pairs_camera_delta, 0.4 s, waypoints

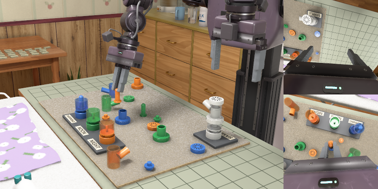R -74 -22 1149, -23 97 9, -76 -23 61, 14. L 219 -57 869, -1 94 34, 61 28 -74, 110. Base. Camera 1371, 1 -94 -35

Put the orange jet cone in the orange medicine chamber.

R: position x=-21 y=+36 z=-133 rotation rx=-0.2 ry=-0.1 rz=+0.2 grip=-4 | L: position x=+1 y=+1 z=-1 rotation rx=+0.1 ry=+0.0 rz=+0.0 | base forward=+0 left=+0 turn_left=+0.0
